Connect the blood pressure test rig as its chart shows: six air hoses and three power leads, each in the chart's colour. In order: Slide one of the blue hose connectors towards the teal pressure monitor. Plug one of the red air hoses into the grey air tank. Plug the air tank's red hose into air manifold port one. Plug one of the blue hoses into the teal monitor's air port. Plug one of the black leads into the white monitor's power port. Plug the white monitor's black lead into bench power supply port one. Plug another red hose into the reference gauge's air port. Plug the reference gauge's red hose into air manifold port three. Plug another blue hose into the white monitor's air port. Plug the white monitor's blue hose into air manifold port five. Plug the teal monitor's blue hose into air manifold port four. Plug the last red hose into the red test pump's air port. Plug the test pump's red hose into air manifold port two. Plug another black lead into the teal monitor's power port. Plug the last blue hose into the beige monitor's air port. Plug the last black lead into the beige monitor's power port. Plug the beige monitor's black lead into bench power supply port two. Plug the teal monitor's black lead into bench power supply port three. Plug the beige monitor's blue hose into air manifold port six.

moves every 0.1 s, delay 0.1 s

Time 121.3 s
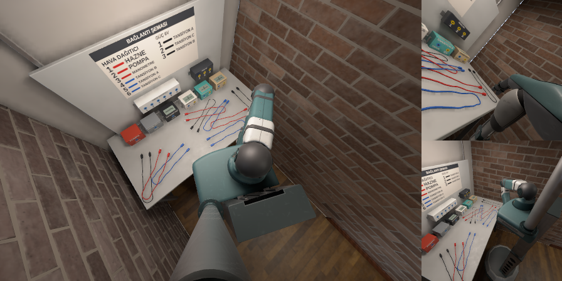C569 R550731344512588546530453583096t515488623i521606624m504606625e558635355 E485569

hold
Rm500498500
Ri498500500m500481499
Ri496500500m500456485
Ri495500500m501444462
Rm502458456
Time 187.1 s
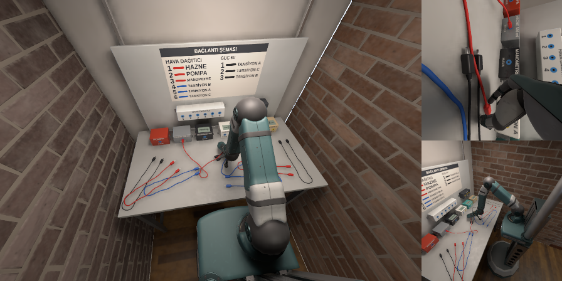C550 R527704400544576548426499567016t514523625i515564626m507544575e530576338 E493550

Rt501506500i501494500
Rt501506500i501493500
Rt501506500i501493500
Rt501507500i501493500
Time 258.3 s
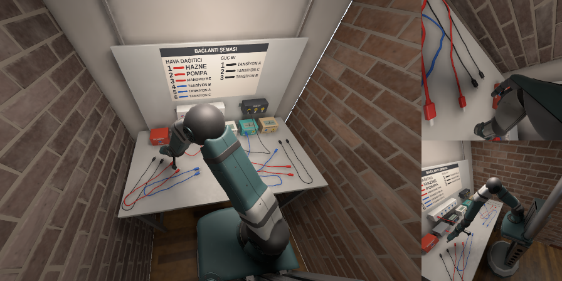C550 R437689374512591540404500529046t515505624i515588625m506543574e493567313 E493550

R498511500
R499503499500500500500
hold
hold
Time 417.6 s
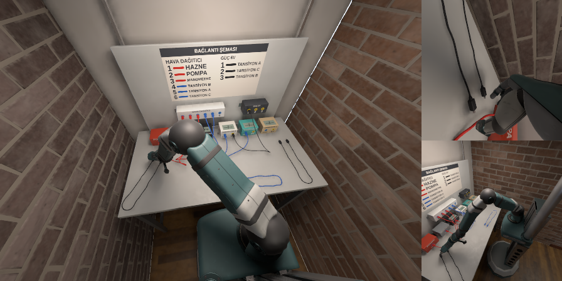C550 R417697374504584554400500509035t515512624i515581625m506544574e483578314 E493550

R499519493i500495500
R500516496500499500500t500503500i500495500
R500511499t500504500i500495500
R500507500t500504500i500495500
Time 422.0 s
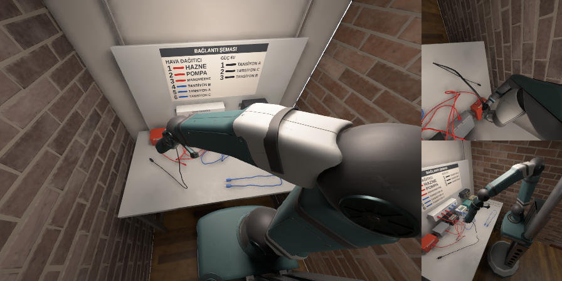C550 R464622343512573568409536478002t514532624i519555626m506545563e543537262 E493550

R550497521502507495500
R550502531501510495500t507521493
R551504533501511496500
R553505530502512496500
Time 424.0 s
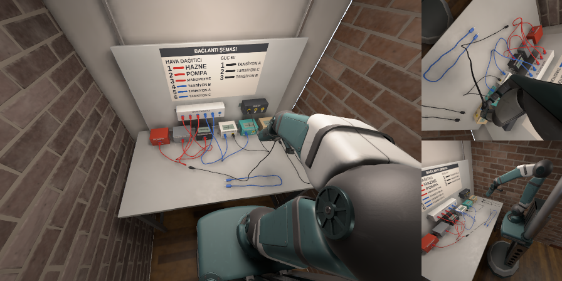C550 R579630355574559533433560543003t518532624i519555626m506545563e535537256 E493550

R550512495496504495500
R537517518495497495500
R522522538495490495500t502521493
R511527547495487495500
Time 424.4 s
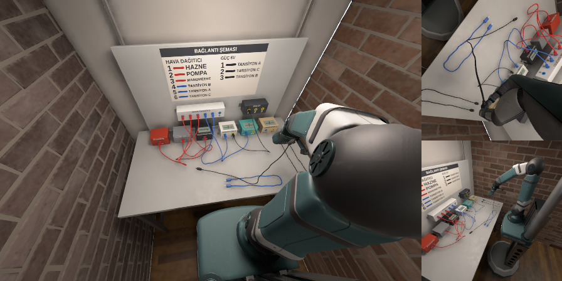C550 R593636362576556532436567536003t521532624i519555626m506545563e541537271 E493550

R506531548496486495500
R502534546496486495500
R498537545496486496500t501521492
R496540543497487496500
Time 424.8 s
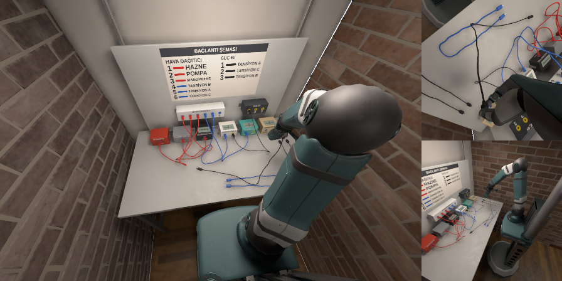C550 R595650381572554543435573518003t521532624i519555626m506545563e550542295 E493550

R493542541497487496500
R491544538497487496500
R488546535497487497500
R486547532498488497500
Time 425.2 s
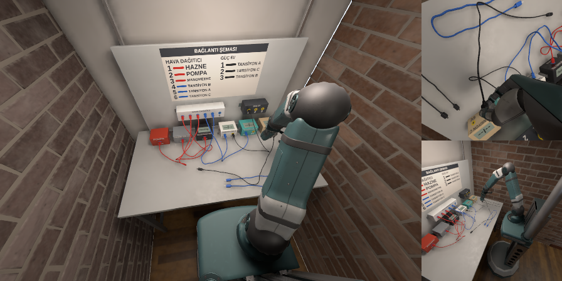C550 R592669397566553553437577502003t520532624i519555626m506545563e555553315 E493550

R484548530498489497500t500520493
R481549528498490498500
R480548527499490498500
R482539525499492498500t498522492i501478490
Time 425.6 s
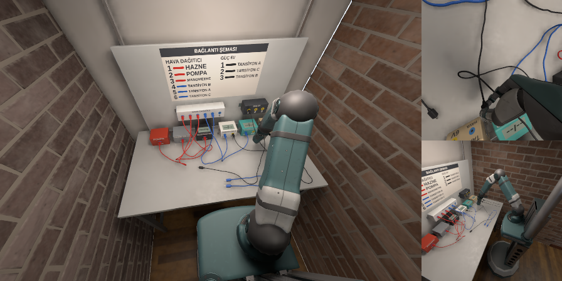C550 R585689410559553561440579490003t519532624i519555626m506545563e555568330 E493550

R484529522500495499500
R489519518500497500500
R493510514500498500500
R496504508t501518494i503480492
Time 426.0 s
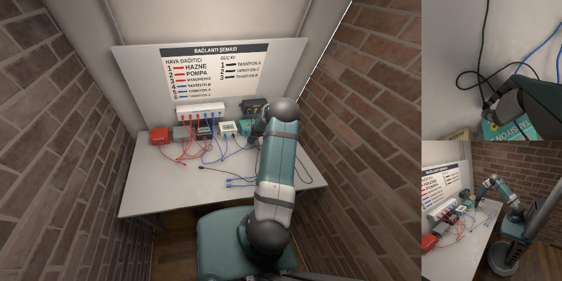C550 R581698418556553564441580487002t515533624i517556626m506545563e554577337 E493550

Rt501512497i502486495m500500499
Rt501510497i501488496
hold
Rt502511497
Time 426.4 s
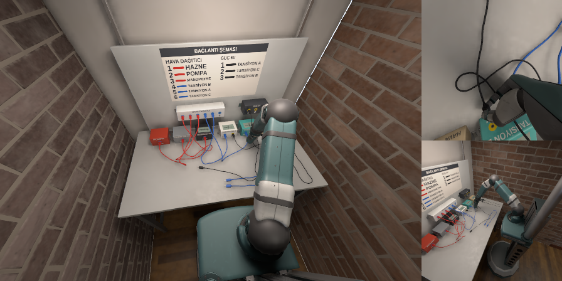C550 R580698418556553564441580486003t514532624i516556626m506545562e554578338 E493550

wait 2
R500500502
R499500505
R499500507500499500500
R499500508
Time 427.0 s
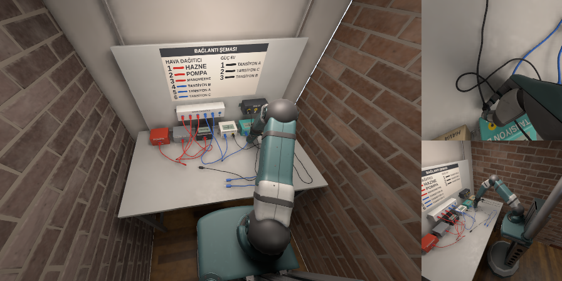C550 R580698420556553564441580486004t514532624i516555626m506545562e554578338 E493550

R499500509
R499500509
R499500508
R499500507500499500500
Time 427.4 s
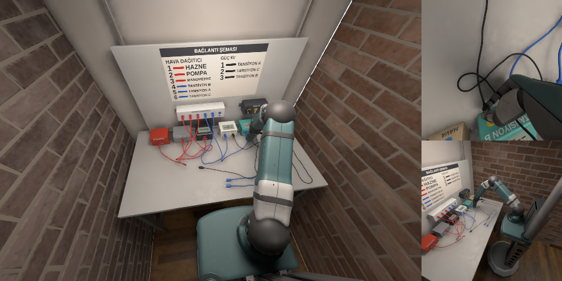C550 R580698424556553564441580486004t514532624i516555626m506545562e553580339 E493550

R499499505
R499499503
R499501502
R500502502
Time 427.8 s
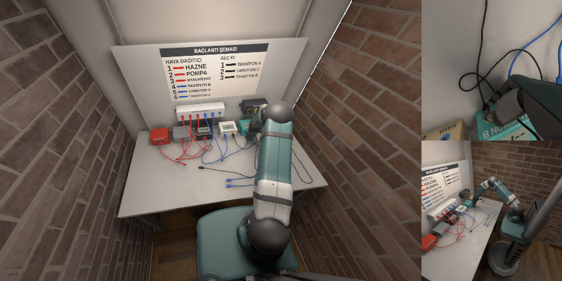C550 R579698425555553565441580485004t514531624i516555626m506545562e553581340 E493550

R499500503499501501500t501512497i502487496
R499499504t501515496i502485495
R500499504503495497500t501517495i503483493
R501500503508489493500t502520494i504481492
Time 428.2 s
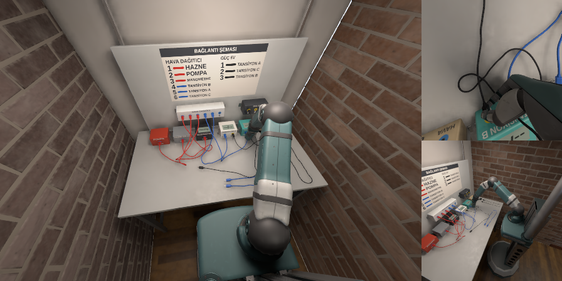C550 R579698426555553565441579485003t515532625i516555626m506545562e553582340 E493550

R502501503510487490500t502522493i504479491m500500501
R503502502510486489500t501524492i504477490
R502502502507491492500
hold
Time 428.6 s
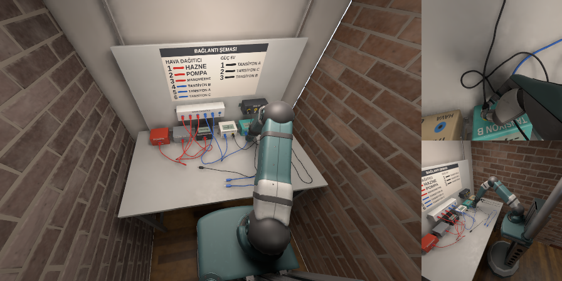C550 R579698427548537580455588486002t516533625i517555626m507545562e553581340 E493550

hold
R501500502501499499500
R501500503t502527489i504472486
R500499504502500500500t504539481i507461476
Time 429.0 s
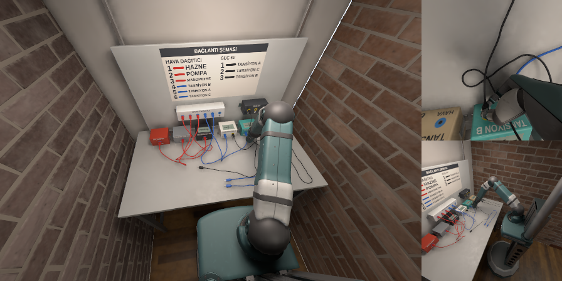C550 R579698427547535581456589486002t516533625i518555626m507545562e553581340 E493550

R499499506503501500500t504540479i508459474
R500498508t504540479
R500497510t504540479
R501497512
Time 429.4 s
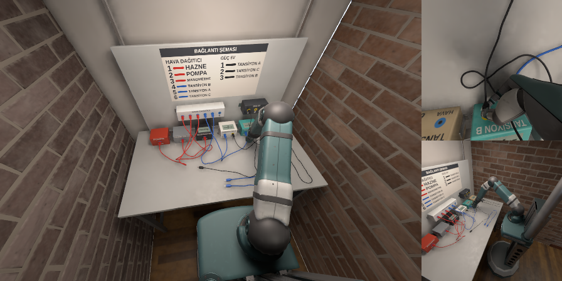C550 R578698427548535581456589488001t517534624i516555626m506545563e553582341 E493550

R501496513
R501497513
R501498512
hold
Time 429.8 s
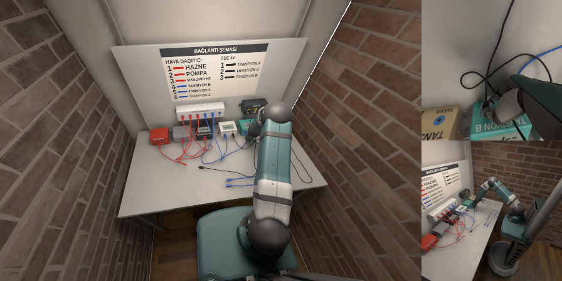C550 R578698429547535581456589488001t518534624i516556626m506545563e553582341 E493550

hold
R501499508
R501501505
R501501502
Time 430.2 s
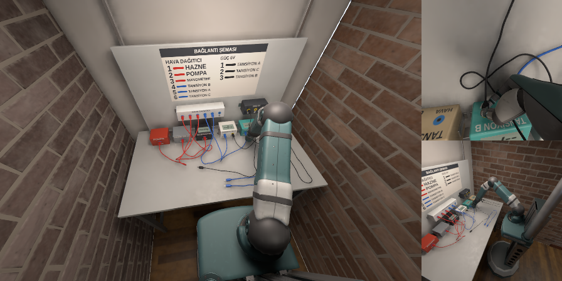C550 R578698429547534581456589488001t518534624i516555626m506545563e553582341 E493550

R501502500
hold
R501501501
hold
R502501501
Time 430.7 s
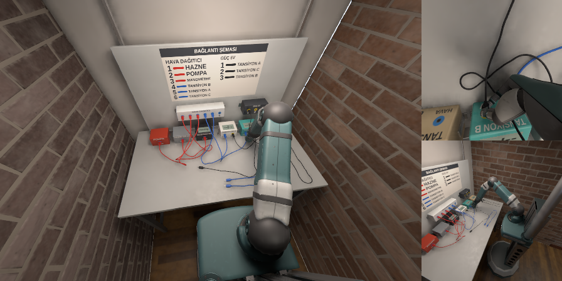C550 R578698428547534581456589489001t518534624i516555626m506545563e553582341 E493550

R502500501501500499500
R502499503500496497500
R503497506498493494500
R503496508499494496500
R502496510
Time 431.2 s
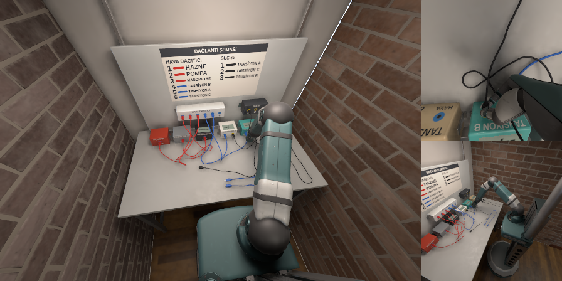C550 R578698429544534583461591483001t519534624i516556626m507545563e553582341 E493550

R501496511
R501497511
R501497511
hold
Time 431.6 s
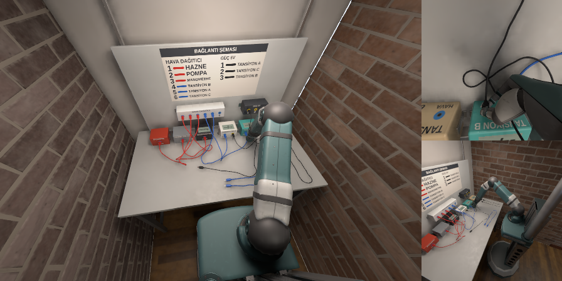C550 R578697429543534583461591483001t520535624i516556626m507545563e553582341 E493550

R501499507
R500500504
R499501502
R500501500
R500501500
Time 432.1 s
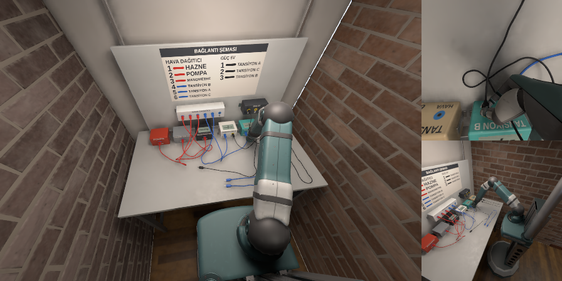C550 R578698429543533584461591484001t520534624i516556626m507545563e553582340 E493550

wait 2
Rt501536482i508462478m500500501
Rt498519493i504481491m500499505
Rt496498499i500505498m500499510
Rt495490500i499514499m500500507
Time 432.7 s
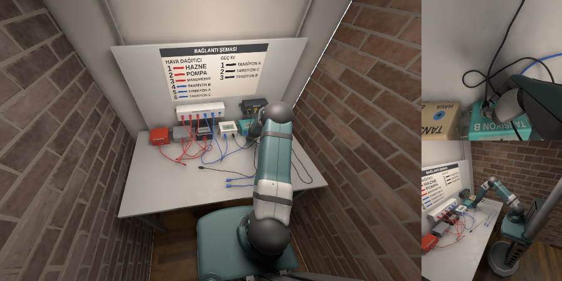C550 R578698428543533584462591484001t519534624i516556626m507544565e553582340 E493550

R500501500t495488500i499515499m500500505
Rt496489501i499515500m499500504
Rt499496500i499510499m499500504
Ri500506500m499501505
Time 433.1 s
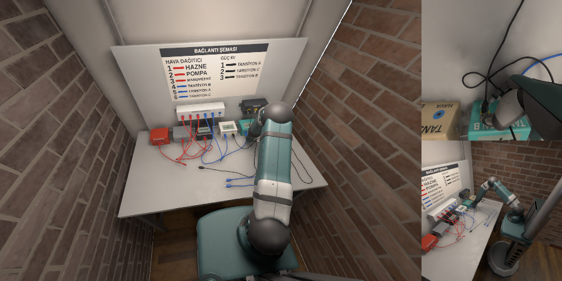C550 R578697429543533584462591484020t514522624i515571625m506543572e553582340 E493550

Rt501502500m500502504
Ri500502501
R500500494i500500501
R498497485i500499500
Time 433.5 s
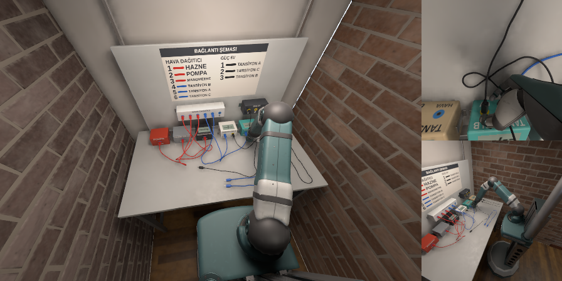C550 R578697428543533584462591484021t515524624i515575625m506544576e553581340 E493550

R496490474i500498500
R496481465i500497500m499501500
R498473460500501500500
R501468459i500497500m500500499
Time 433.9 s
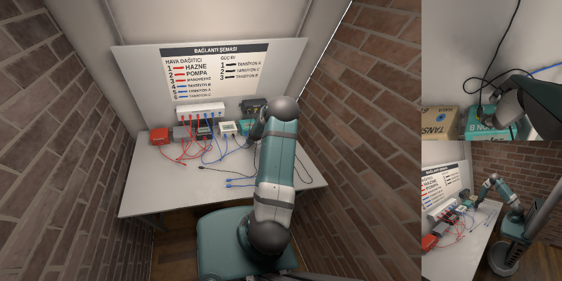C550 R576690415544533584462591484020t515524624i515572625m506545576e552570333 E493550

R504465460500502500500m500499498
R506463462500503500500
R507461464500503500500m500499499
R507459465500503500500
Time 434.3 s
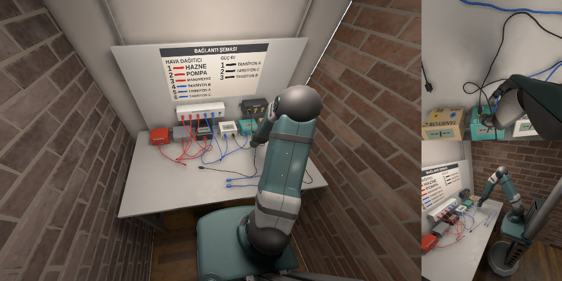C550 R577674398546532582461591486018t515524624i515570625m506544574e551554317 E493550

R506461467500503500500
R505466470500503500500
R504474476
R504482484
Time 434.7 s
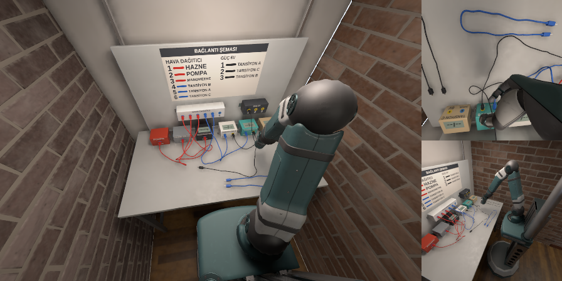C550 R579660385549532581461591487018t515524624i515570625m506543575e548544300 E493550

R503489491500501500500
hold
hold
R501500500
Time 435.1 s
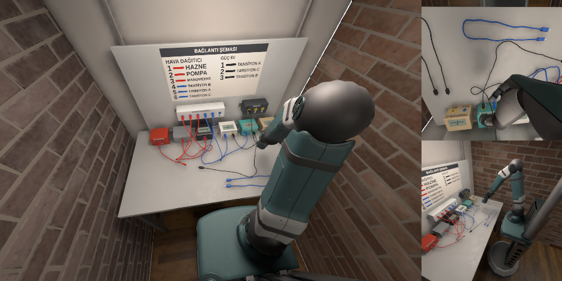C550 R579657383550532580461591488018t515524624i515570625m506543575e547542296 E493550

hold
B496500501
B484500501
B468500500
R501498496500500500500 B455500500
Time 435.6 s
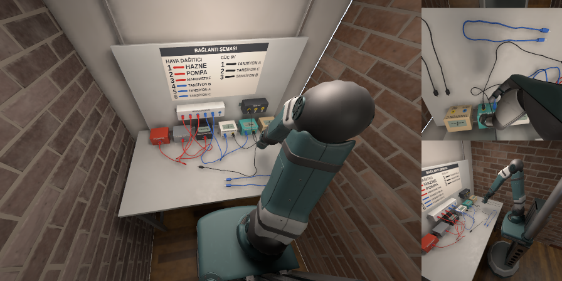C550 R580658382550533580461591487018t515524624i515570625m506543575e547542292 E493550

B448500501
B447500501
B453500500
B465500500
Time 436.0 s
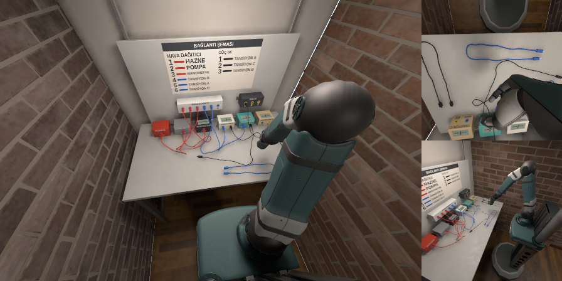C550 R580657383550533580461591487018t515524624i515570625m506543575e547542294 E493550

B481500500
hold
hold
hold
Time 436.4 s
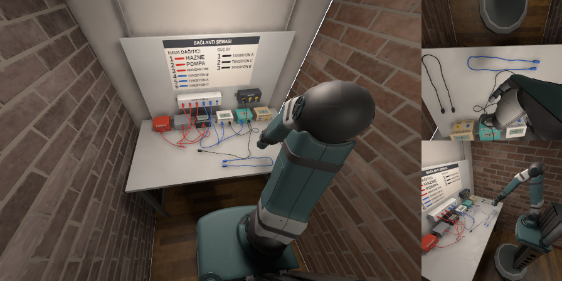C550 R580657383550533580461591487018t515524624i515570625m506543575e547542296 E493550

hold
hold
hold
hold
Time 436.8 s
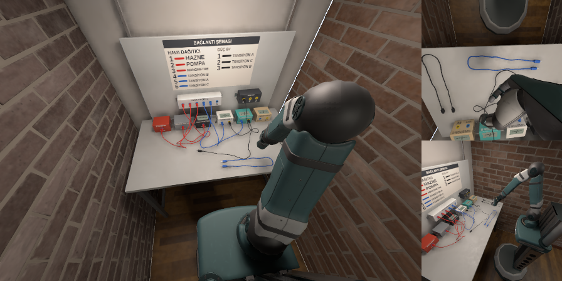C550 R580657383550533580461591487018t515524624i515570625m506543575e547542296 E493550

R500500500
hold
Rt500498500i500501500
R498500500501503503500
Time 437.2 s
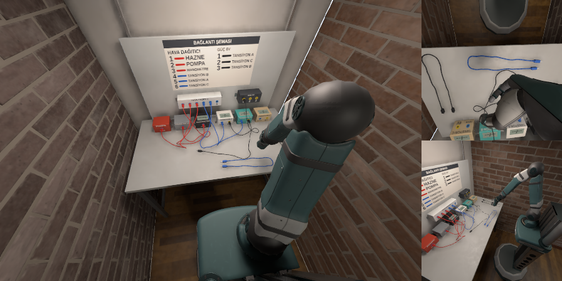C550 R580657383550533580461591487018t515524624i515570625m506543575e547542296 E493550

R494500499502509507500
R489501499504516513500
R484501499505522519500
R481502499506526522500
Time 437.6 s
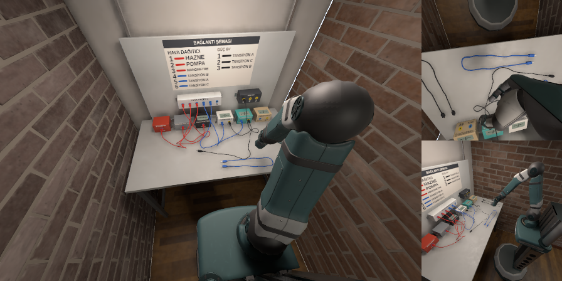C550 R577658382558537572447585499020t515522624i515571625m506543575e546542295 E493550

R479502498506529524500
R477502496506530525500
R477503496505530525500
R477503495504530525500
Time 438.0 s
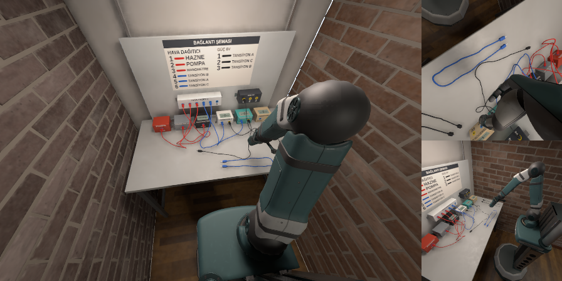C550 R569659380568555549428560533020t515522624i515571625m506543575e543541294 E493550

R477503495504530525500
R477503494504530525500
R478504493503531525500
R479504493502531525500
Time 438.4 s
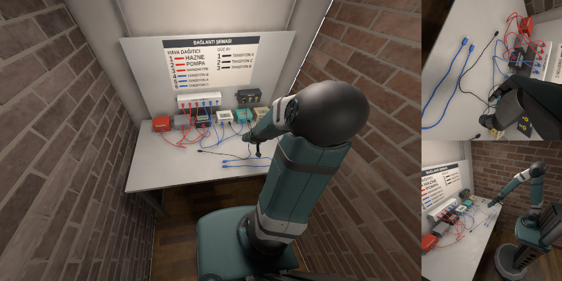C550 R559661376560577523434531568020t515522624i515571625m506543575e542541293 E493550

R479504493502531525500
R480505492501531524500
R481506492500531524500
R482508491500531524500
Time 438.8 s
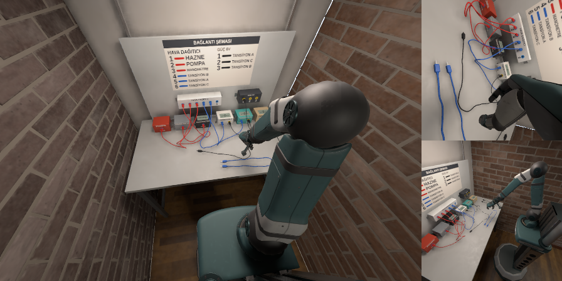C550 R550664372534594503464510593020t515522624i515571625m506543575e541540292 E493550

R483510491499532523500
R484512491499532523500
R485516491498533523500
R486523493499533522500
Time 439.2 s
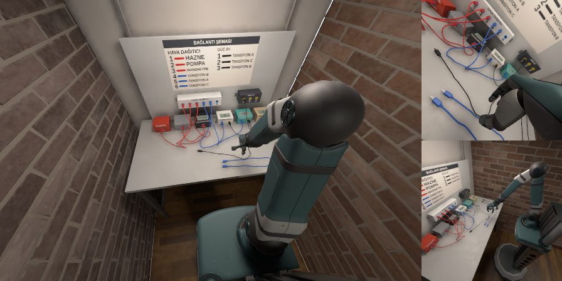C550 R542669368499600493509507599020t515522624i515571625m506543575e540541295 E493550

R487531496501532522500
R489539498504527519500
R492544501508520514500
R495539502509511508500
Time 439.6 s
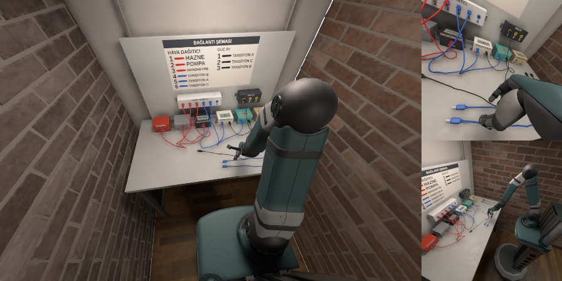C550 R536683367468595504547512588020t515522624i515571625m506543575e541549312 E493550

R497528501508505504500
R499516500506501501500
R500506499503500500500
hold
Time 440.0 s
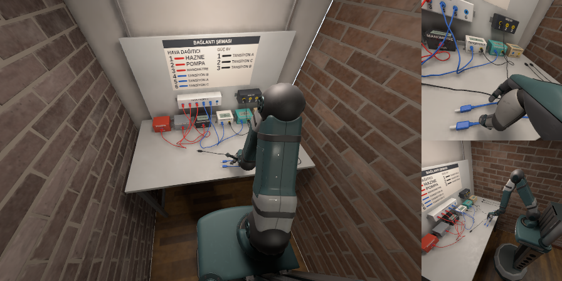C550 R534693368464592515552506585020t515522624i515571625m506543575e541557322 E493550

hold
hold
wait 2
R501501501
hold
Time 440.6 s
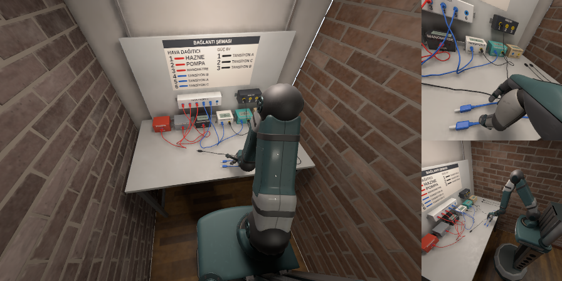C550 R535693368464592516552506585020t515522624i515571625m506543575e541557322 E493550

hold
hold
R498500502500496497500t501493500i500507500
R496500504499491493500t501489500i500512500
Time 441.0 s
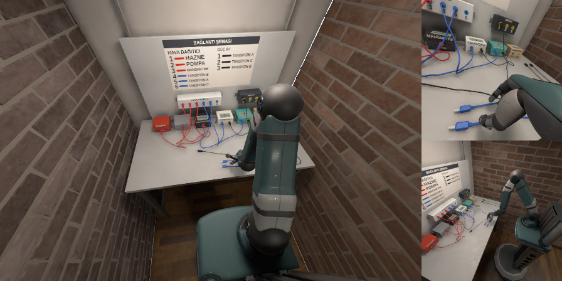C550 R534694368465593515550505586022t515521624i515572625m506543575e541557322 E493550

R495500506498485489500t500490500
R493500507498481487500
R492499508498478485500
R491498509498477485500
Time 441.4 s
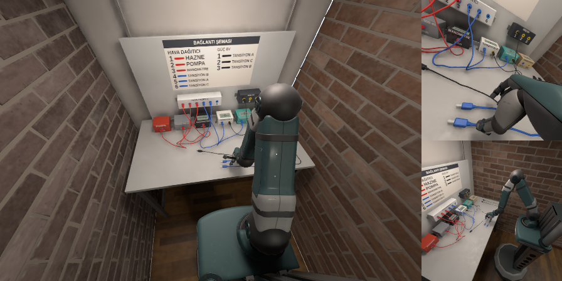C550 R532694371481598505526501597037t515511625i515583625m506543575e539557322 E493550

R492498509499479486500
R494498507499482488500
R495498505499486491500
R496499504500491494500
